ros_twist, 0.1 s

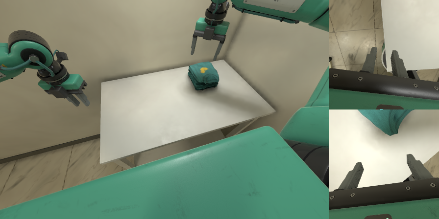R 545 -328 249, 0 0 -100, -67 -74 0, 90. L 488 213 169, -1 0 -100, -26 -97 0, 30. Camera 124 -21 530, 54 -16 -82, -29 -96 0

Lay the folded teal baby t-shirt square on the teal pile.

finished: true
